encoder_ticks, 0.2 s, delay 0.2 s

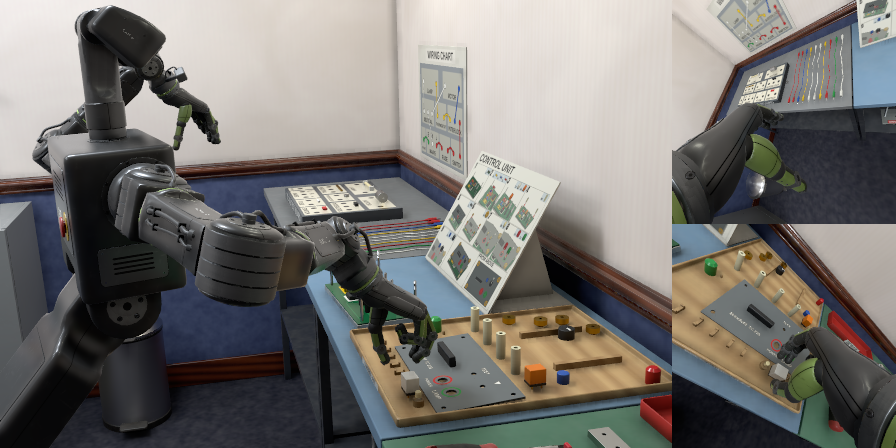R joints 74 88 -90 135 42 -65 72, 376 -345 71, -2 -2 -100, 98 -22 -1, 33, tips 15 23 124, 24 71 125, 6 71 125, -10 40 67, -21 39 59. L joints 108 104 -65 117 86 -99 29, 299 500 322, 0 0 -100, -94 -35 0, 96, tips 15 12 123, 21 -106 124, 4 -106 125, -13 -107 122, -28 -104 102. Torso joints 358. Base. Camera -176 -1339 579, 40 88 -25, 90 -42 -5
2887,3050,1024,3586,2531,1309,2867,33,15,23,124,24,71,125,6,71,125,-10,40,67,-21,39,59,3281,3231,1309,3380,3026,922,2382,96,15,12,123,21,-106,124,4,-106,125,-13,-107,122,-28,-104,102,358,0,0,2048

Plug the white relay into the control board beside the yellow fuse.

2876,3055,1021,3548,2538,1343,2843,33,15,22,124,24,71,126,6,71,125,-10,39,66,-21,39,59,3281,3231,1309,3380,3026,922,2382,96,15,12,123,21,-106,124,4,-106,125,-13,-107,122,-28,-104,102,358,0,0,2048
